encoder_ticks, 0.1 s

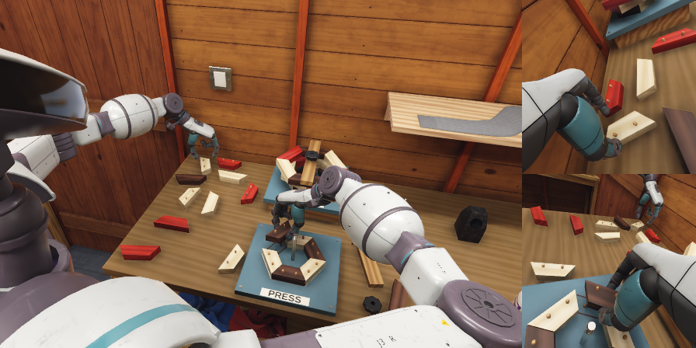R joints 83 35 -88 92 107 -56 -28, 625 17 88, -25 5 -97, 20 98 0, 19, tips 22 31 153, 23 84 155, 9 56 79. L joints 71 56 -64 58 104 -57 -51, 793 535 58, 0 0 -100, -76 64 0, 32, tips 21 -22 153, 22 -94 155, 9 -55 92. Torso joints 558. Base. Camera 3 -376 839, 63 49 -60, 62 -78 1
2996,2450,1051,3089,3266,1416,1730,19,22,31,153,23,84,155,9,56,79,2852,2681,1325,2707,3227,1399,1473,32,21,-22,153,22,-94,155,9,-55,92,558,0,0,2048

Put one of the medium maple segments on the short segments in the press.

2991,2435,1051,3085,3281,1395,1697,4,25,55,147,26,61,148,9,56,79,2852,2681,1323,2710,3225,1400,1476,32,21,-22,153,22,-93,155,9,-54,92,558,0,0,2048
